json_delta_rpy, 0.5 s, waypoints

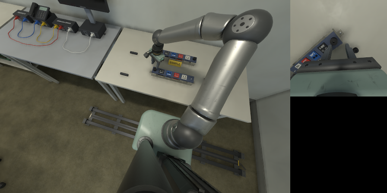R 488 239 80, 0 0 -100, 55 84 0, 44. Base. Camera -14 166 687, 35 11 -93, 29 -96 0

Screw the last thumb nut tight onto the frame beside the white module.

{"arm": {"position": {"x": 83.3, "y": 31.4, "z": -3.0}, "rotation": {"roll": 0.0, "pitch": -0.3, "yaw": 42.5}, "grip": 0.45}, "base": {"forward": 0.0, "left": -0.1, "turn_left": 0.0}}
